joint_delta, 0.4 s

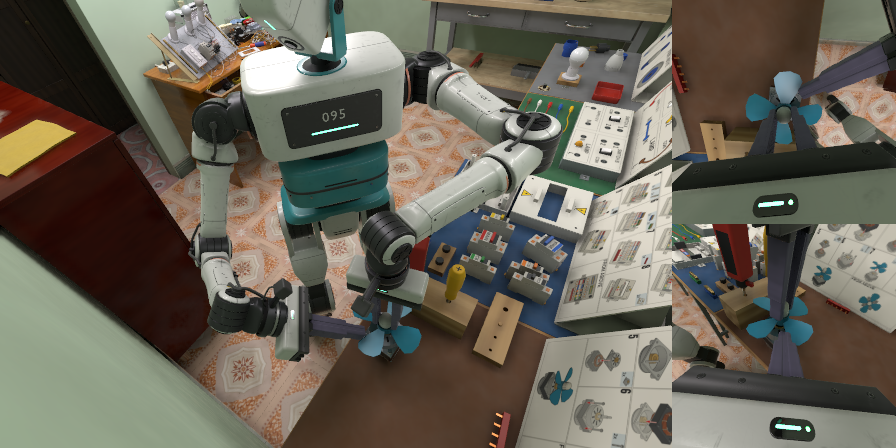R joints 22 21 -14 103 -105 86 -51, 471 -53 93, 13 82 -56, 99 -15 0, 0. L joints 93 12 -94 85 -87 87 38, 469 7 115, 0 0 -100, -57 -82 0, 26. Torso joints 369. Base. Camera 757 -95 759, -66 7 -75, 22 97 -10

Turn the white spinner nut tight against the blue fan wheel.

L499499501501497503007494 B500500500
